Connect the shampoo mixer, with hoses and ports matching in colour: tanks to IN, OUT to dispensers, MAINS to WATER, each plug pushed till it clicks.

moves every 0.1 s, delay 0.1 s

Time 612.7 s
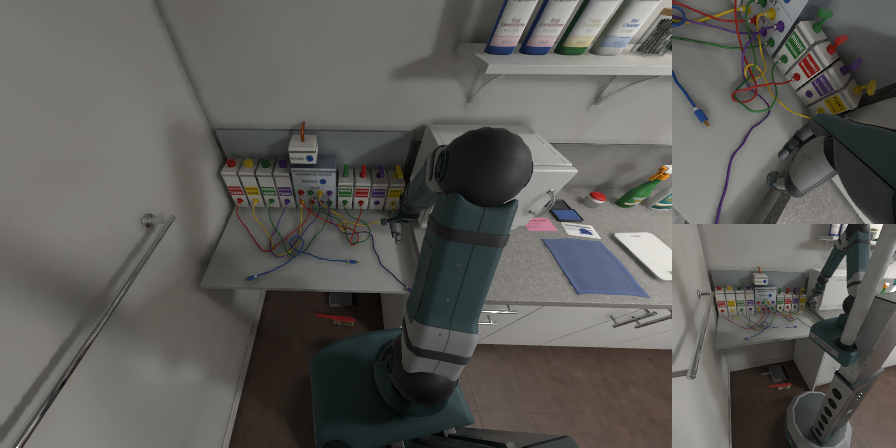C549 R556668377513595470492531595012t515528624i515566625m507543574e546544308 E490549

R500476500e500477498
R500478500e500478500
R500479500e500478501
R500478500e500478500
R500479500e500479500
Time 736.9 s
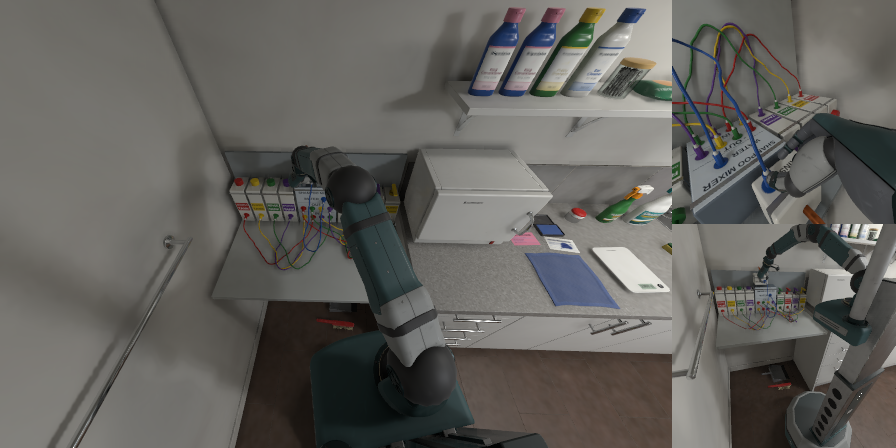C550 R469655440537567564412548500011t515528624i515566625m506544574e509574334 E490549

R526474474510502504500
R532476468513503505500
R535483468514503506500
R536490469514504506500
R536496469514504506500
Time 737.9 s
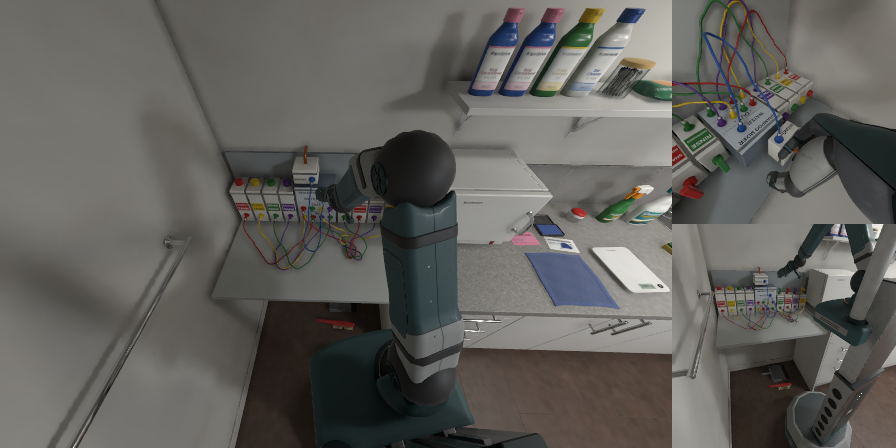C549 R500643413535540585407525527011t515528624i515566625m506544574e526544308 E490549

R540523476511506502500
R533520483507506501500
R523514492503504501500
R512507498
R506503499500501500500
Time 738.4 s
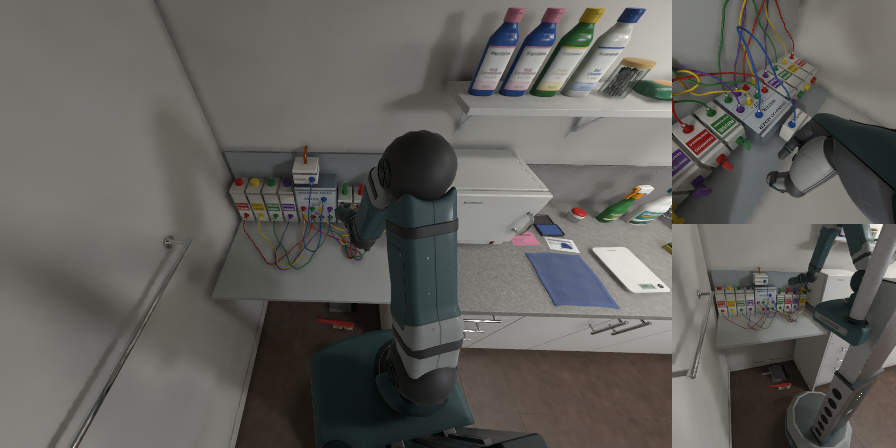C549 R517652402542528586409516539011t515528624i515566625m506544574e529547314 E490549

hold
hold
hold
hold
hold
R492500500498498500500t500502500i500498500
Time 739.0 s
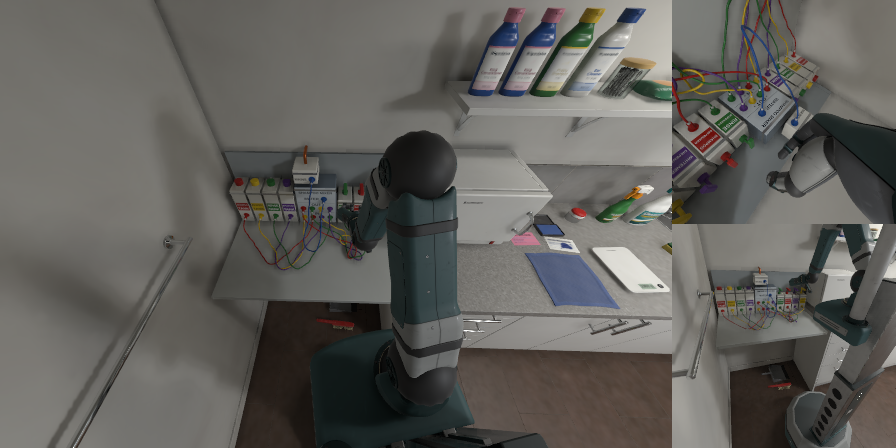C549 R519653402543528586410516540011t515528624i515566625m506544574e529548315 E490549

R482500499495496499500t501509498i501491498m500500498
R470500497492494498500t500504499i500496499m500500499
R462500497490492498500t500498501i500502501m500500501
R458500498489492498500i499505501
R457501498489492497500m500500501
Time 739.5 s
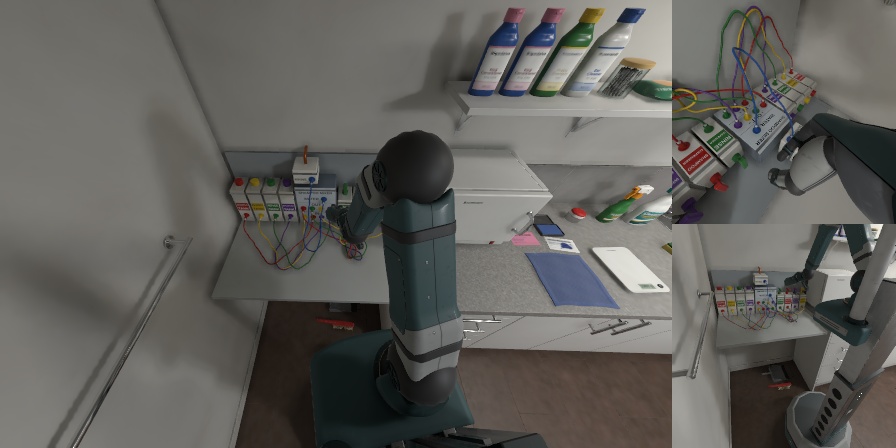C549 R506653401536537586407523529007t515531624i516563625m506544574e526546311 E490549

R456502499489492497500
R455503501490492497500
R454505503490492497500
R454507505490492496500
R454510508490493496500
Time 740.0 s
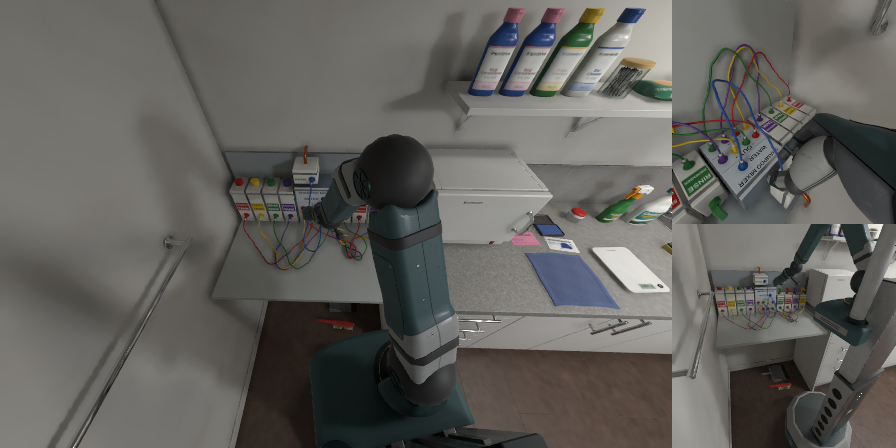C549 R483656402527551582406533511010t515529625i515565625m506544575e520546309 E490549

R455512511490494496500
R456514514491494495500
R457516516492495495500
R460519519493496496500
R464521522493497496500
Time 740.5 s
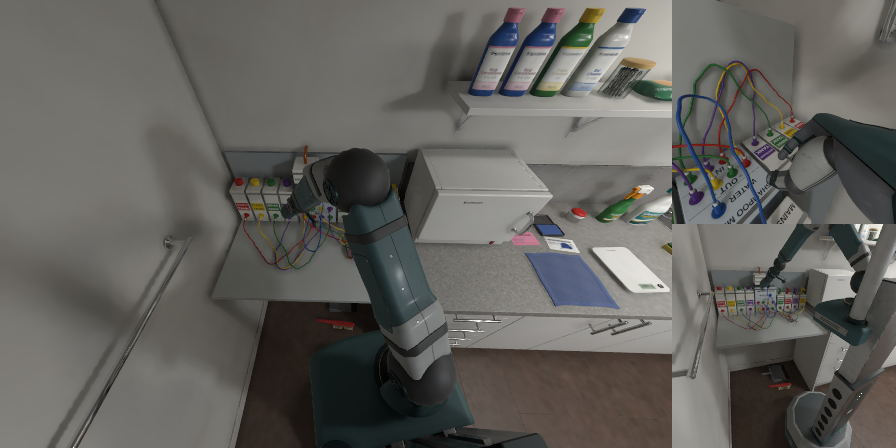C549 R461663408524561575409541495010t515529625i515565625m506544575e509555317 E490549

R469524524494498496500
R474527527495499497500
R481530529496500498500
R488532531497501498500
R497533531499502499500
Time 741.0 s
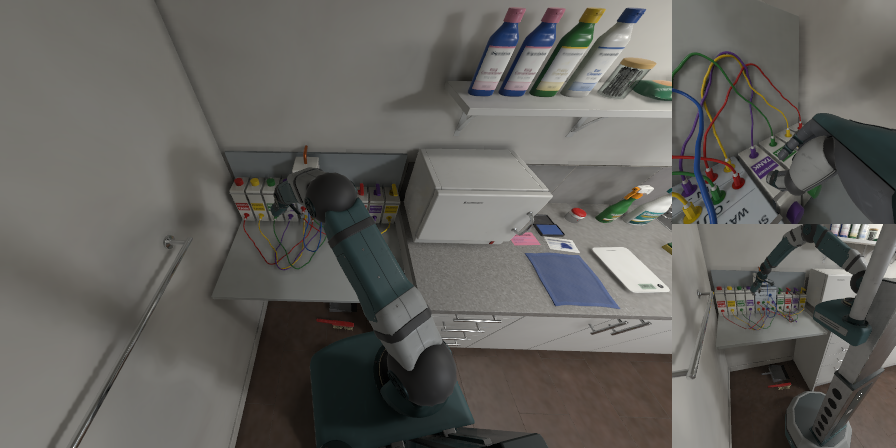C549 R448678422527567569412546489010t515529625i515565625m506544575e499575329 E490549

R505533531500503500500
R515531528500504500500
R522529524500504500500
R526526520501505500500
R528524516501505500500
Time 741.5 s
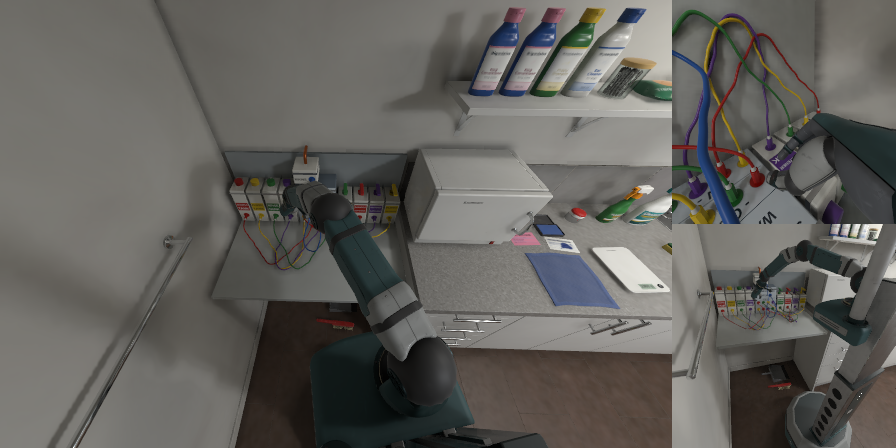C549 R454694436532568566412547494010t515529625i515565625m506544575e498597339 E490549

R527521513501504500500
R523519510501504500500
R517515507500503500500
R511510504500502500500
hold
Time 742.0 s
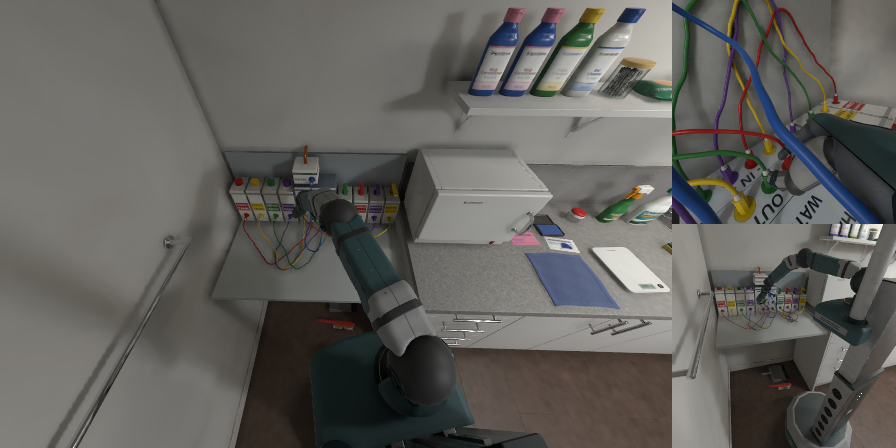C549 R465704442536568564412547500010t515529625i515565625m506544575e503605343 E490549

R502501501
hold
hold
hold
hold
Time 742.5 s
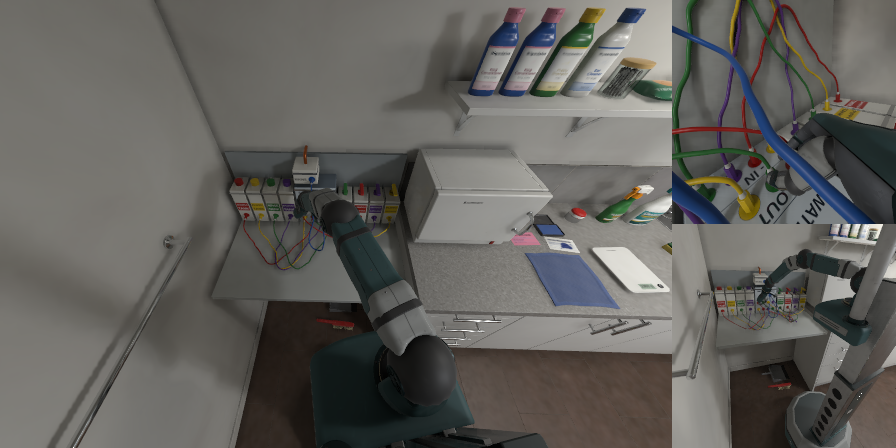C549 R466705442536568564412547501010t515529625i515565625m506544575e503606344 E490549

R502503500
R503506501
R504507502500501500500
R504507502
hold
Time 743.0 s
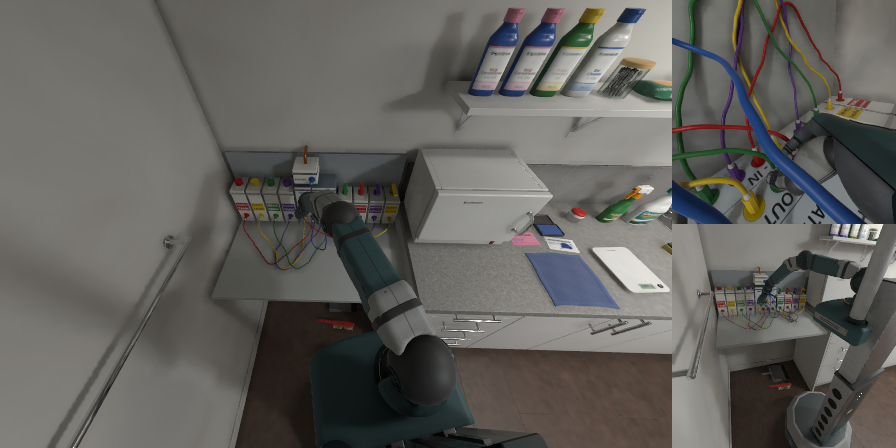C549 R468707443537568564412547501010t515529625i515565625m506544575e504608344 E490549

R501502501i500501501
hold
Rt500507500i500496501
Rt500506500i501494500
Rt500506500i501492500
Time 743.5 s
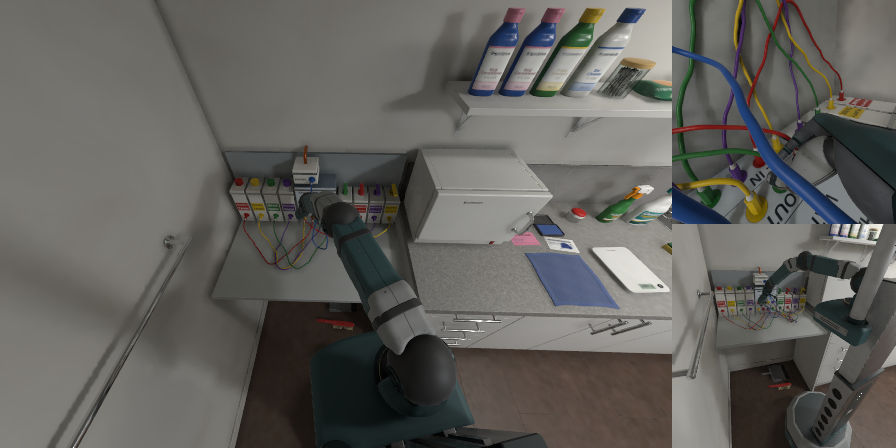C549 R468707443537568564412547502007t515531625i515564626m506544574e504609345 E490549

Rt500506499i501493499
Rt501511497i502488496m500500499
Rt500503500i500498500m500500499
R500500501t501510497i502490497m500500498
R499499502t500505498i501494498m500500497
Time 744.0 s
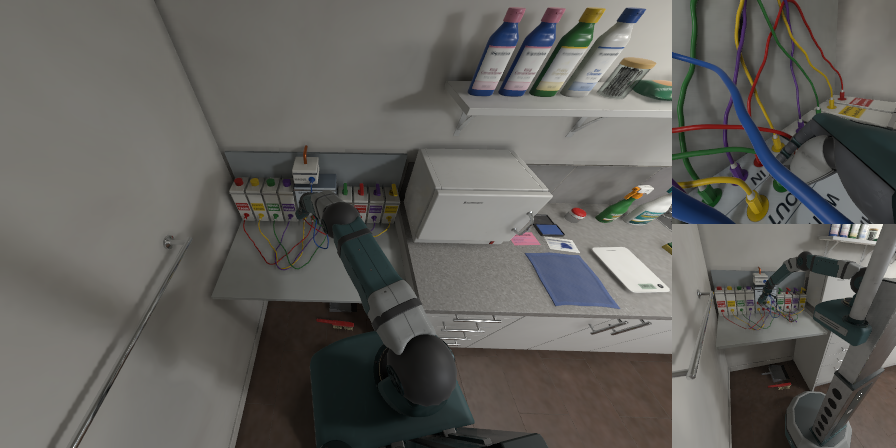C549 R468708443537568564412547502000t515537624i516556626m506544574e504609345 E490549

R500499504t500506498i501493498m500500497
R501499506m500500497
R501498507500501500500t500507498m500500497
R501498508t500508498i501492498m500500497
R502498509t500509497i501491497m500500497
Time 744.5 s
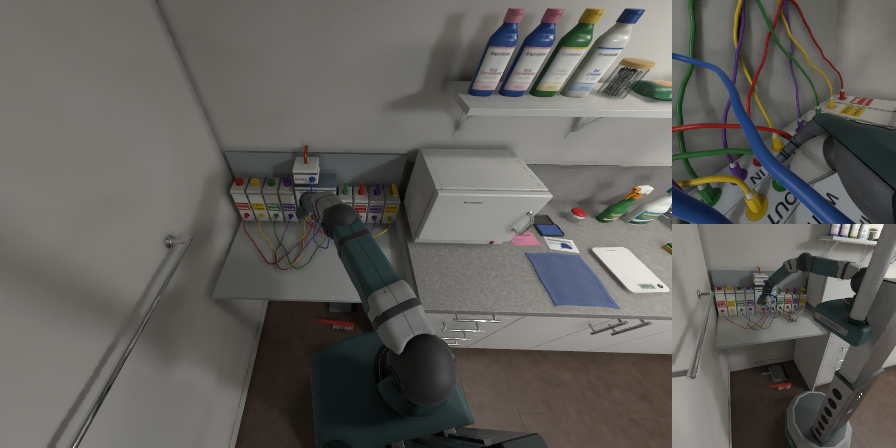C549 R468707445538568563412547502000t516536624i517554625m506544569e504610345 E490549

R502498510t500510497m500500497
R503498511m500500497
R504498513501501501500t499508498i500493498
R504498514t499507498i500494498m500501498
R504498515m500501499
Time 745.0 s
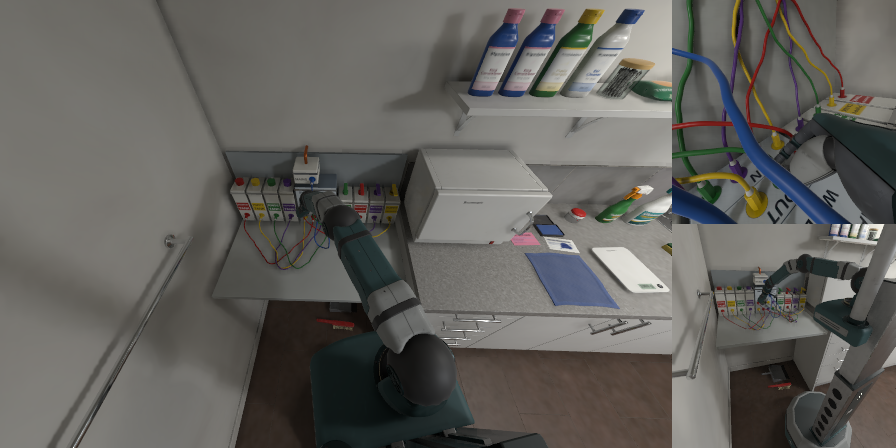C549 R469707446538568562412547503000t518538624i517556626m506544565e505612346 E490549

R505497513t498504499i500493498m500500501
R505496513i500494498
R505497513m500499503
R505499513t498503499i500494498
Ri500495498m500500503
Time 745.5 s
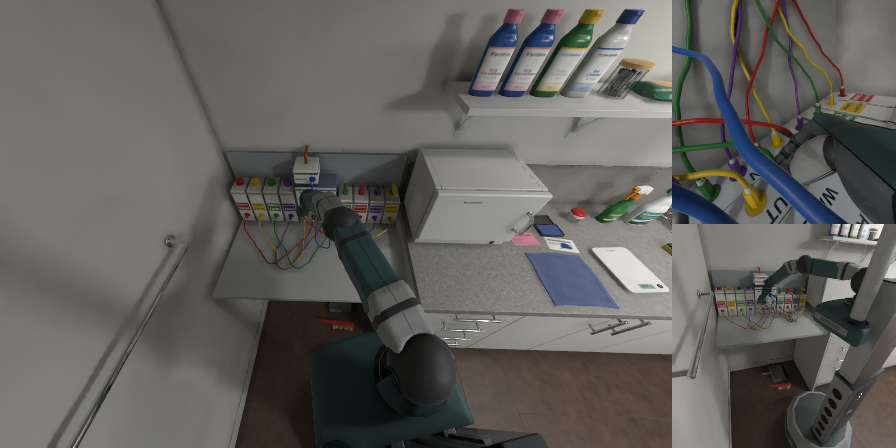C549 R469707447538569562412547502000t518538624i517556626m506544566e505613346 E490549

R504499513t498504499i500493498
Rt498507498i500491497m500501500
R504498512t498509497i501488496m500500498
R503499507t498508498i501490497
R501500499502499501500t498501499i500498499m500499502
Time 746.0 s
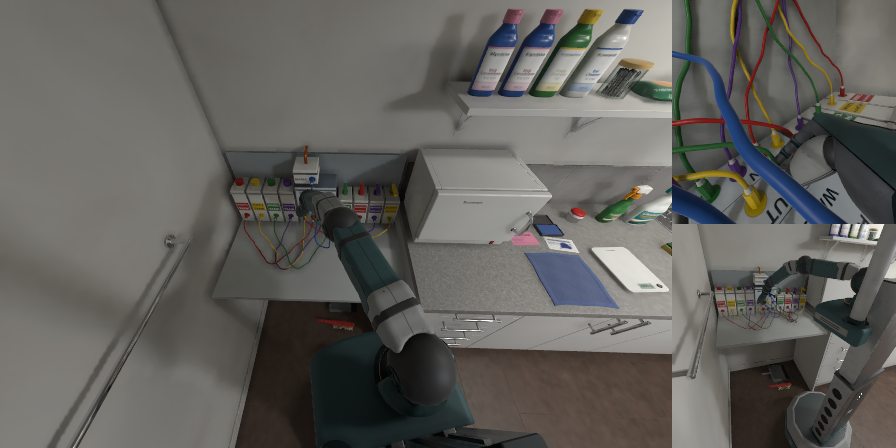C549 R469707447538569562412547502000t518538624i517556626m506544567e505614346 E490549

R500501494t497494500i498506499m500500506
R500502494t498491500i498509499m500500504
R499501495500499500500t499491500i498509499m500500502
R498500496i499506500m500500502
R498500497t500498500
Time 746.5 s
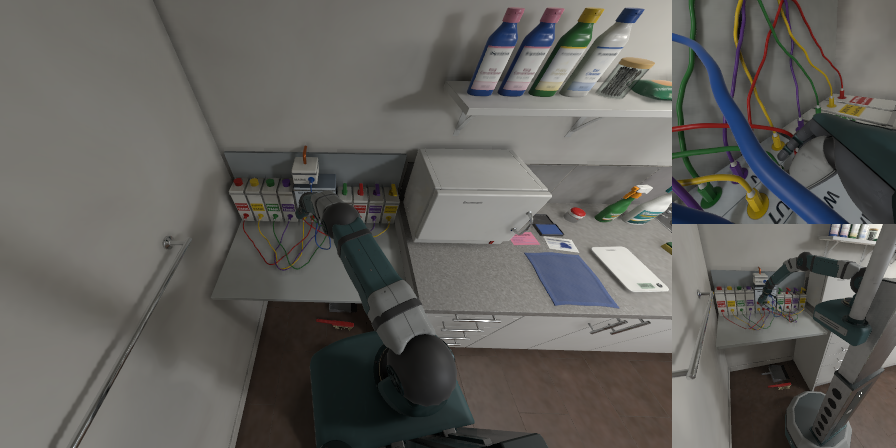C549 R468707444537568564412547502009t515529624i515564625m506544572e504609345 E490549

Rm500500502
Ri500502501
R500500499m500500501
hold
R501500500
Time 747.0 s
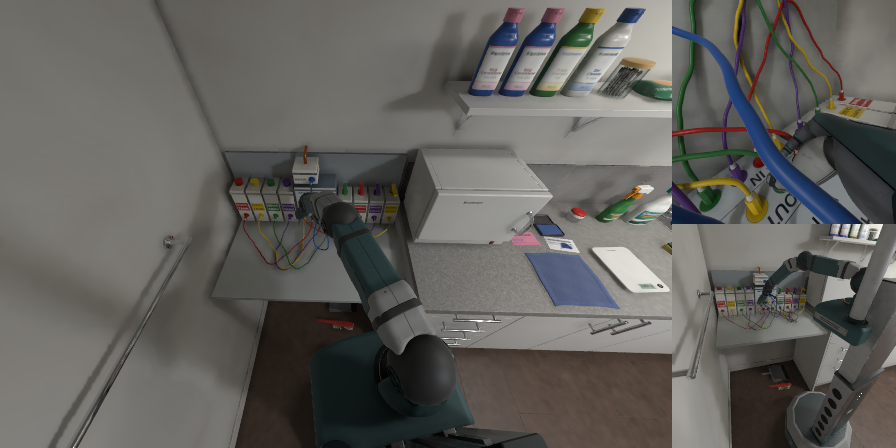C549 R468708443537568564412547502011t515528624i515565625m506543574e504609344 E490549

hold
hold
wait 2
R496494497t500499500i500502500
R492488495500499500500
R486483494500498500500
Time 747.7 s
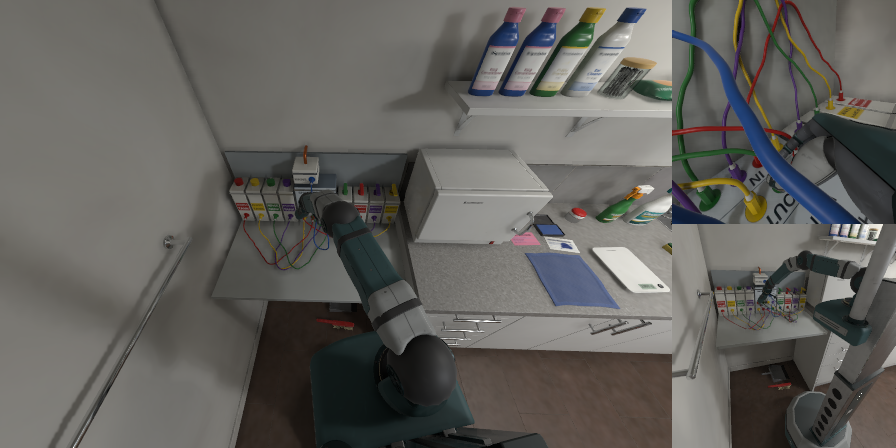C550 R467706442537568564411546501012t515528624i515566626m506543574e504608344 E490549

R482482492500497500500
R478480491500496500500i500499500
R475479488500495500500
R473476485500495500500
R472473481500495500500
